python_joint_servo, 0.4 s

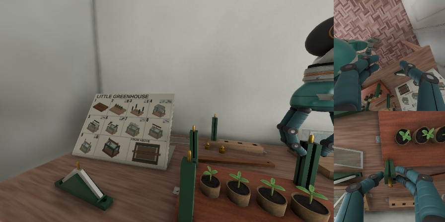R joints 98 115 -98 128 99 -74 -19, 295 -427 128, 2 0 -100, 65 76 1, 24, tips 0 -20 145, 12 21 146, -12 21 147. L joints 115 89 -73 123 -57 100 77, 315 255 312, 0 0 -100, 97 26 0, 45, tips 0 32 146, 12 -31 147, -12 -31 147. Torso joints 482. Base. Head -22 8. Camera 194 -35 248, 92 -37 -14, -37 -93 0
right.servo_j([1.707, 2.012, -1.713, 2.239, 1.732, -1.288, -0.340])
right.gripper.move(0.024)
right.move_thumb(0.000, -0.020, 0.145)
right.move_index(0.012, 0.021, 0.146)
right.move_middle(-0.012, 0.021, 0.147)
left.servo_j([2.009, 1.556, -1.266, 2.151, -0.989, 1.740, 1.349])
left.gripper.move(0.045)
left.move_thumb(0.000, 0.032, 0.146)
left.move_index(0.012, -0.031, 0.147)
left.move_middle(-0.012, -0.031, 0.147)
torso.move(0.482)
base.move(0.000, 0.000, 0.000)
head.move(-0.382, 0.140)

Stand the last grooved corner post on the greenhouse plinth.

right.servo_j([1.717, 2.017, -1.696, 2.236, 1.748, -1.311, -0.344])
right.gripper.move(0.028)
right.move_thumb(0.000, -0.023, 0.146)
left.servo_j([2.007, 1.556, -1.267, 2.151, -0.990, 1.740, 1.349])
